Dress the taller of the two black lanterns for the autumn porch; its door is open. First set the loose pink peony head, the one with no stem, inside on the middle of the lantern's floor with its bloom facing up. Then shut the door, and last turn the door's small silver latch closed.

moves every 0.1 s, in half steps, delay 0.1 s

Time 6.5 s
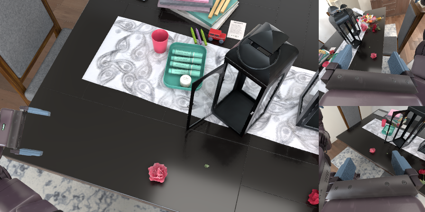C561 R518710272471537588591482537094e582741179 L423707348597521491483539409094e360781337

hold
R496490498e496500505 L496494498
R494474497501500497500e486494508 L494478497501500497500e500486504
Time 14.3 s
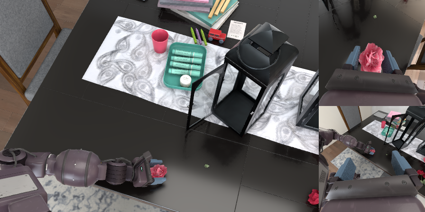C561 R518704272471537588591482537094e577740179 L498814358585550518521500402056e374777350

L508458526
L507468524e506472522
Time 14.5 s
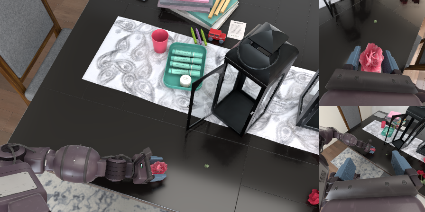C561 R518704272471537588591482537094e577740179 L499810360585550518521500402055e374773354

L505484513
L503494505
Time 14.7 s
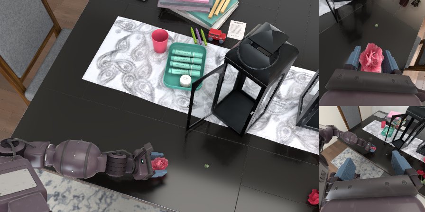C561 R518704272471537588591482537094e577740179 L499806362585550518521500402055e375769356

hold
hold
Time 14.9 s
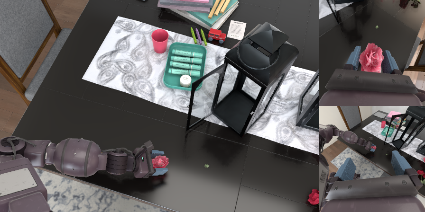C561 R519704272471537588591482537094e577740179 L500805363585550518521500402055e375769357

L515498505500494500500
L532496512500486500500
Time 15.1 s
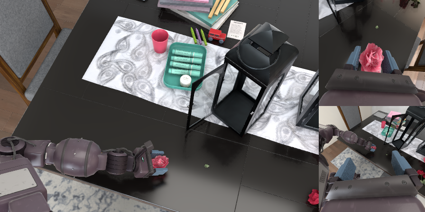C561 R518704272471537588591482537094e577740179 L500805363585550518521500402055e375769357

L557492518500476500500
L571490524500470500500e581588484
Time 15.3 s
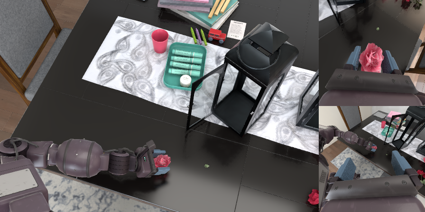C561 R518704272471537588591482537094e577740179 L503805364584550521525500403055e378773356

L583488528500466500500e602592481
L586488529501464502500e613584479
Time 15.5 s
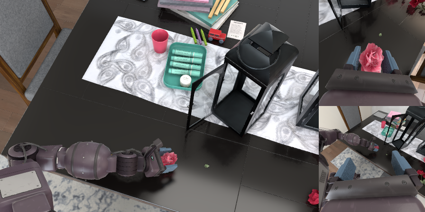C561 R518704272471537588591482537094e577740179 L510804367581550530535500406055e386781355

L587488531500462500500e621570481
L587490535500464500500e623556482
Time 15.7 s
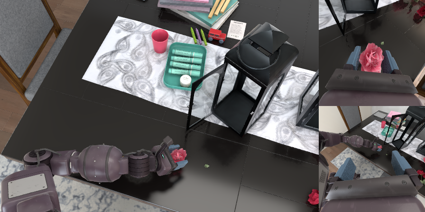C561 R518704272471537588591482537094e577740179 L518803370577550540546500411055e397790353

L585494543500468500500e618538485
L582496550500472500500e611522489
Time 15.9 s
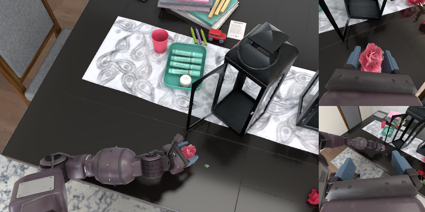C561 R518704272471537588591482537094e577740179 L527802373571550549557500418055e409796351

L572500558500476500500e596508495
L565506562501482502500e583500500
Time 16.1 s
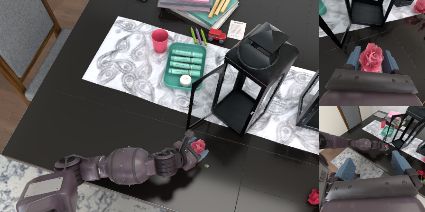C561 R518704272471537588591482537094e577740179 L535802378566550556565500424055e421798350

L561510566501486502500
L557510567500490500500
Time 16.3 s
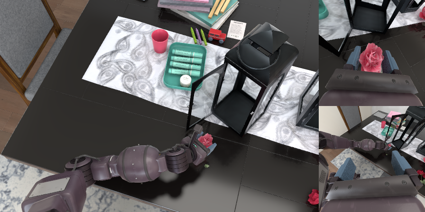C561 R518704272471537588591482537094e577740179 L542802385562550561570500429055e430799350

L550510563500492500500
L541510555500494500500
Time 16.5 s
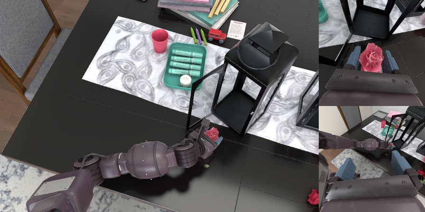C561 R519704272471537588591482537094e577740179 L548803391559550563573500432055e437797351

L526506538
L514504520
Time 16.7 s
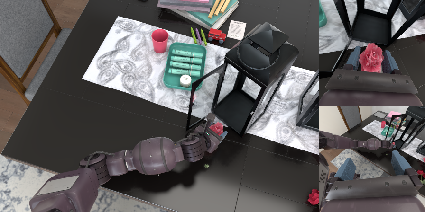C561 R518704272471537588591482537094e577740179 L552804397557550565575500434055e442795352

hold
hold
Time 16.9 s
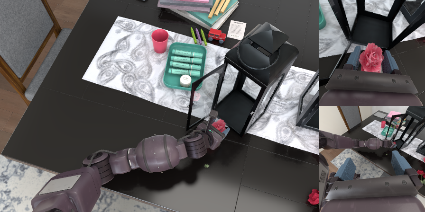C561 R519704272471537588591482537094e577740179 L554804400557550565575500434055e444794353

hold
L513502515500498500500
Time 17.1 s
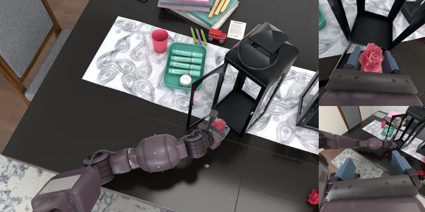C561 R518704272471537588591482537094e577740179 L554805400557550565575500434055e444794353

L531504533
L546506547e553482500
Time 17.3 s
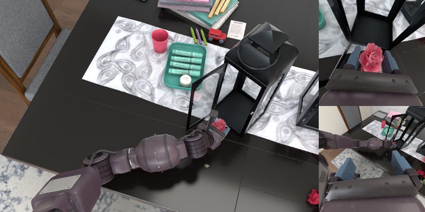C561 R518704272471537588591482537094e577740179 L554805401557550565575500434055e445794353

L550510554
L554508559
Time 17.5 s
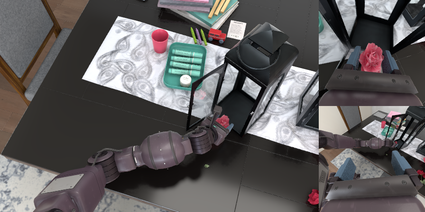C561 R518704272471537588591482537094e577740179 L559805405557550565576500434055e450792353

L556508558502500499500
L553512555
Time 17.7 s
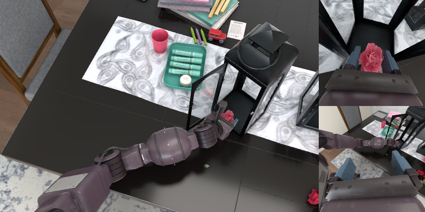C561 R518704272471537588591482537094e577740179 L564806411557550565576500435055e457789354

L548514551
L543516547
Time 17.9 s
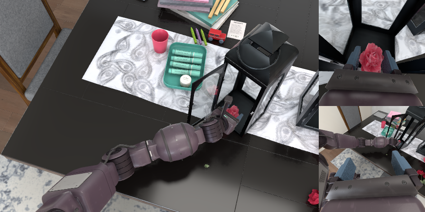C561 R518704272471537588591482537094e577740179 L570808417557550566576500435055e464785354

L539518540
L533520534
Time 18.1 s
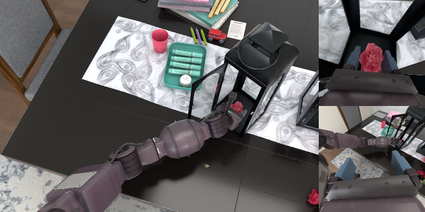C561 R518704272471537588591482537094e577740179 L574809422557550566576500435055e470781353

L529522527
L518522520500498500500
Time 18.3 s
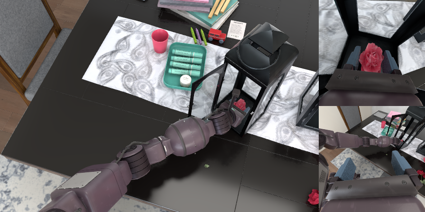C561 R518704272471537588591482537094e577740179 L577811426557550566576500435055e477776352

L510522510500498500529
hold
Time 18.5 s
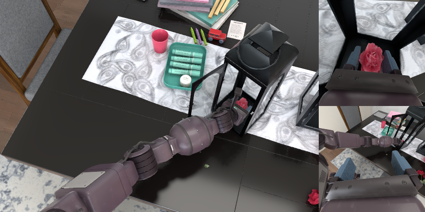C561 R518704272471537588591482537094e577740179 L580813428557550566576500435055e483772350

hold
hold
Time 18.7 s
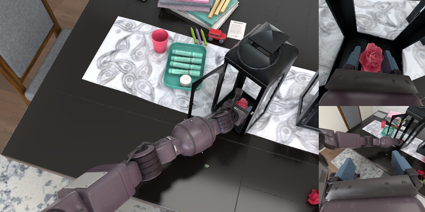C561 R518704272471537588591482537094e577740179 L580815428556550566576500435055e485771349

hold
L500502500
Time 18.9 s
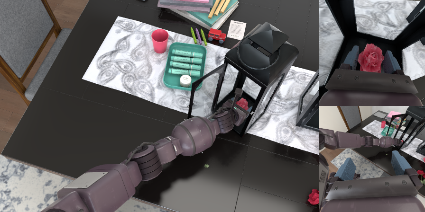C561 R518704272471537588591482537094e577740179 L580815428556550566576500435071e485771349

hold
hold
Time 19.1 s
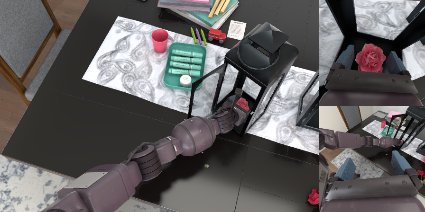C561 R518704272471537588591482537094e577740179 L580815428556550566576500435084e485771349

hold
hold
L498478497
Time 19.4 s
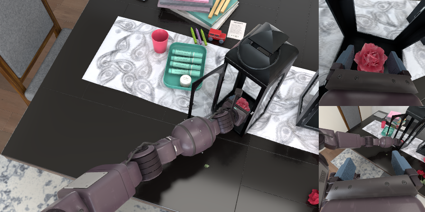C561 R518704272471537588591482537094e577740179 L580815428556550566576500435084e486771349

L494454494500500500467
L489430493
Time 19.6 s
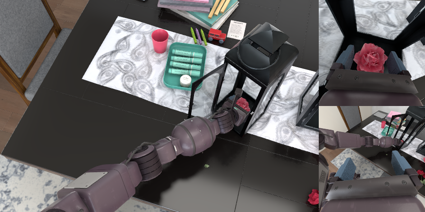C561 R519704272471537588591482537094e577740179 L580814428556550566576500435084e484771350

L486418487500500500463e454516524
L477410476
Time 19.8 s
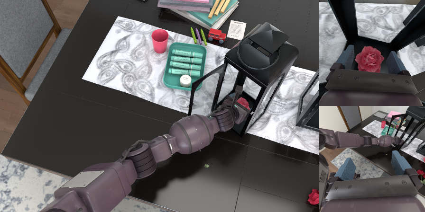C561 R518704272471537588591482537094e577740179 L579807427556550566576500435084e480773352

L465410463500500500468
L445430444
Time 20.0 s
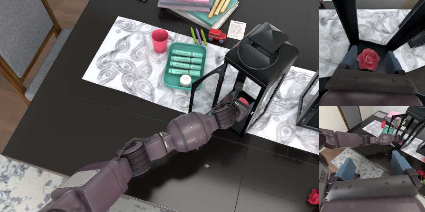C561 R519704272471537588591482537094e577740179 L577798425556550566576500435063e474775355

L430456427500500500494
L421478419e411550505
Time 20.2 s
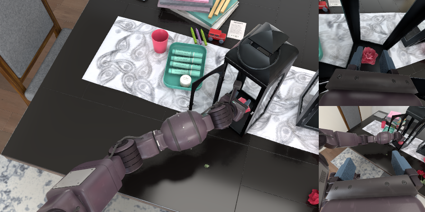C561 R518704272471537588591482537094e577740179 L572790420556549566576500435045e467778358

L418478422500498500494e417544499
L416476422498494501500e426538496
